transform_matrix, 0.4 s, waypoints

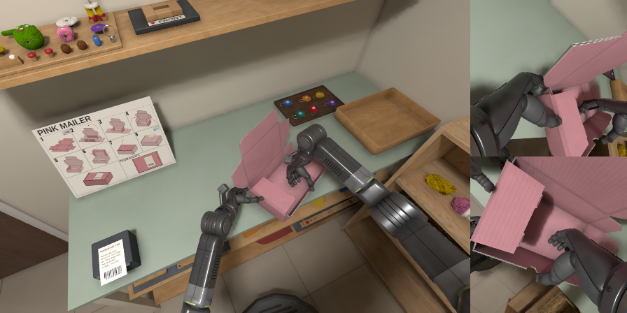R 510 -198 877, -61 -19 -77, 69 34 -64, 79, tips 15 4 124, 21 97 125, 4 99 125, -13 92 122, -28 94 108. L 532 -10 885, 9 -93 -37, -84 -27 48, 78, tips 16 -4 125, 22 -88 125, 4 -106 126, -13 -109 121, -27 -89 109. Base. Camera 169 130 1640, 58 -13 -80, -28 -96 -4
right matrix: -0.381 0.691 -0.614 0.510 0.922 0.336 -0.194 -0.198 0.073 -0.640 -0.765 0.877; gripper: 0.079; thumb: 0.015 0.004 0.124; index: 0.021 0.097 0.125; middle: 0.004 0.099 0.125; ring: -0.013 0.092 0.122; little: -0.028 0.094 0.108
left matrix: 0.542 -0.835 0.093 0.532 -0.263 -0.274 -0.925 -0.010 0.798 0.477 -0.368 0.885; gripper: 0.078; thumb: 0.016 -0.004 0.125; index: 0.022 -0.088 0.125; middle: 0.004 -0.106 0.126; ring: -0.013 -0.109 0.121; little: -0.027 -0.089 0.109
base: 0.000 0.000 0.000

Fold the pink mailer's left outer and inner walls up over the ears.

right matrix: -0.316 0.843 -0.436 0.507 0.940 0.340 -0.024 -0.192 0.128 -0.417 -0.900 0.912; gripper: 0.076; thumb: 0.015 0.002 0.125; index: 0.021 0.093 0.126; middle: 0.004 0.093 0.125; little: -0.028 0.094 0.107
left matrix: 0.543 -0.835 0.095 0.531 -0.264 -0.277 -0.924 -0.010 0.797 0.476 -0.371 0.884; thumb: 0.016 -0.005 0.125; index: 0.021 -0.088 0.125
base: 0.000 0.000 0.001
